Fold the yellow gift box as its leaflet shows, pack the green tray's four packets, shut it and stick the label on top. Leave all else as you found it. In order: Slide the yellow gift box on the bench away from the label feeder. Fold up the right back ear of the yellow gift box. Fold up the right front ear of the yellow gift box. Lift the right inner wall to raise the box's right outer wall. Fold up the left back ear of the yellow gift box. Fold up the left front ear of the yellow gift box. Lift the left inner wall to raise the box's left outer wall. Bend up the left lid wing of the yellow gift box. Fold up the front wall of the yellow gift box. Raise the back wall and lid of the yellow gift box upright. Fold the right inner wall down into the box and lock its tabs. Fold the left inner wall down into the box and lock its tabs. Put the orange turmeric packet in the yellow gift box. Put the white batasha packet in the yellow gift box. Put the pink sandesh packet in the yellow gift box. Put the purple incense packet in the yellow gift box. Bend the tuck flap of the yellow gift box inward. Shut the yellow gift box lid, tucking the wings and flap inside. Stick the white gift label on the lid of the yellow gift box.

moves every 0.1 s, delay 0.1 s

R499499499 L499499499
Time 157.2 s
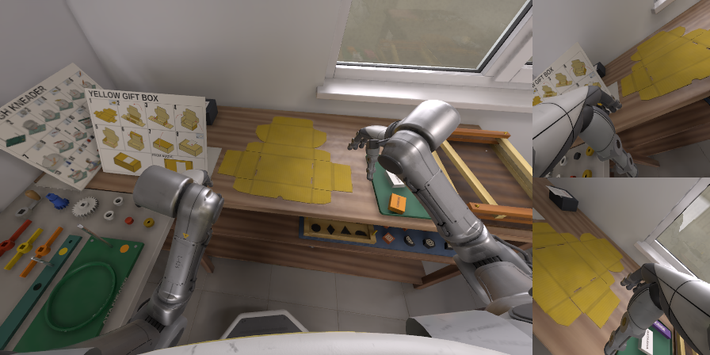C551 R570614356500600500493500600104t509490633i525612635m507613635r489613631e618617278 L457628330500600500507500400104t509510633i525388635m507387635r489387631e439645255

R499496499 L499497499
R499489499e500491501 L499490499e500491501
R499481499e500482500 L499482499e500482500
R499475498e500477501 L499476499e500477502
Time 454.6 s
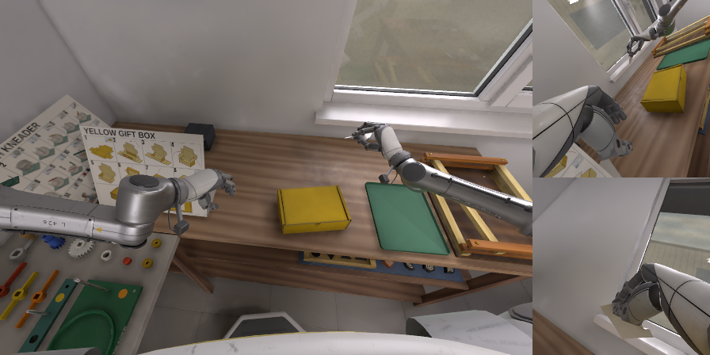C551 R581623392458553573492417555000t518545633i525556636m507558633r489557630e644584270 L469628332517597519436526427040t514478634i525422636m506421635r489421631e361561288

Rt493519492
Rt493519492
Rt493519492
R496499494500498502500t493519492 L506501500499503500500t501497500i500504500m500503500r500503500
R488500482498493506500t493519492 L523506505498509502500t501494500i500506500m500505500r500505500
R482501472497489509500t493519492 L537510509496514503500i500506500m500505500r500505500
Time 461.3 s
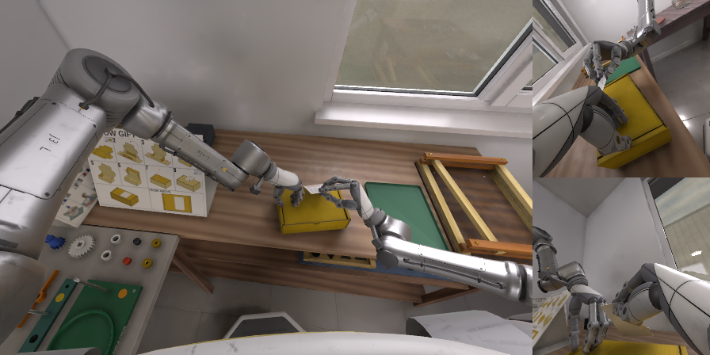C551 R546637344412529538502422563000t518545633i525556636m505557633r489557629e640598257 L519654345504599490401503490024t515470634i525429635m506429635r489429631e429547330

Rt494519492
Rt494519492 Lt498512501
Rt494519492
Rt494519492
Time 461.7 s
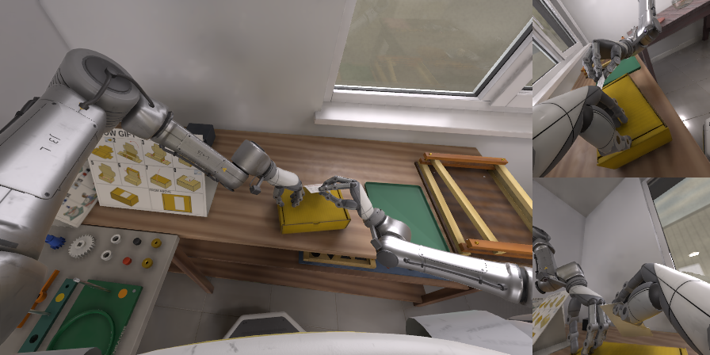C551 R545636344412528539503422563000t518545633i525556636m505557633r489557629e640598256 L519654345504599490401503490023t515469634i525429635m506429635r489429631e429547330

Rt494519492
R499502498t494519492
R499508495500501500500t493519492
R498514492t493519492 Lt498513502
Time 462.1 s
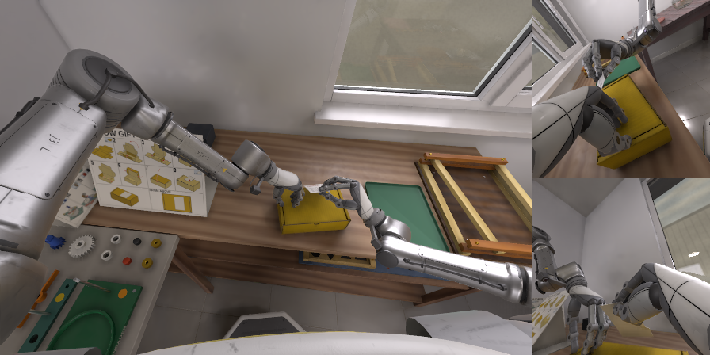C551 R546637344412528539503422563000t518545633i525556636m505557633r489557629e640599256 L519655345504599490401503490023t515469634i525429635m506429635r489429631e429547330

R498516491501501498500t493519492
R499516491503500496500t493519492
R500515491504499493500t493519492
R499514492504498490500t493519492
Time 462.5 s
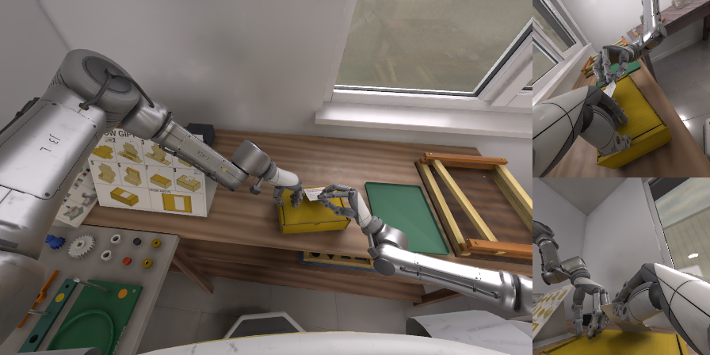C551 R545644341414530540501421561000t518545633i525556636m505557633r489557629e639602254 L519654345504599490401503490023t515469634i525429635m506429635r489429631e429547330

R499513493504497488500t493519492r500502501
R499512493504496488500t493519492
R499511494503496490500t493519492
R498507496502497492500t493519492m500494496
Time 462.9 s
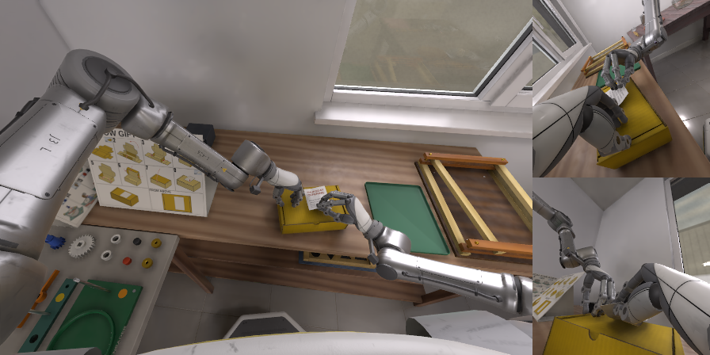C551 R546650338418541539486419556000t518545633i525556636m505558633r489558630e639601254 L519654345504599490401503490023t515469634i525429635m506429635r489429631e429547330

R499503498t493519492
Rt493519492
Rt493519492
Rt493519492
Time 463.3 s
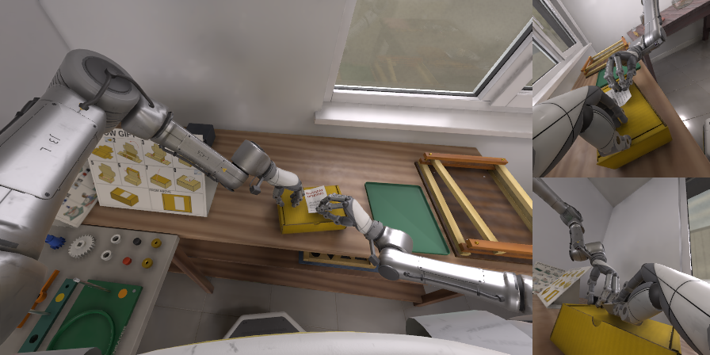C551 R546653337420546538478419554000t518545633i525556636m506557632r489559630e640600255 L519654345504599490401503490023t515469634i525429635m506429635r489429631e429547330

Rt493519492i497487494 L497501498
Rt493519492 L497494498
Rt493519492 L498488499t498509502
Rt493519492 L501486499500500500500t500497500
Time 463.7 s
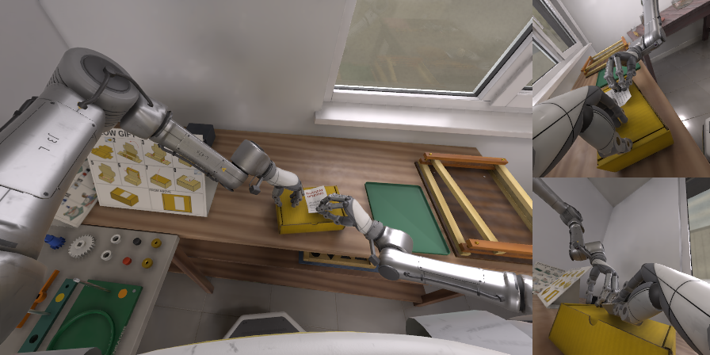C551 R546653337420546538478419554000t518545633i524556636m506557632r489559630e640600255 L518654344504599490401503489033t514478635i525429635m506429635r489429631e428546330

Rt493519492 L503489500500500501500t502491499r500499500
Rt493519492 L506492501500500502500t502491498
Rt493519492 L509495502500500504500i500499500
Rt493519492 L513497503500500505500
